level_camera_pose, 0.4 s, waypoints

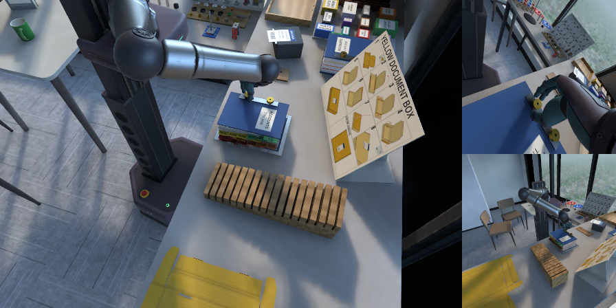R 45 776 744, 0 100 0, -23 0 97, 30, tips 14 24 124, 24 69 125, 6 70 125, -10 41 59, -22 40 53. Base. Camera 882, -1 84 54, 100 2 0
R511694436500600500477500597030t500500500i500500500m500500500r500500500l500500500 B500500500

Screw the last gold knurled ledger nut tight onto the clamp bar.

R511694436500600500405500531030m500499500r500499505l501498504
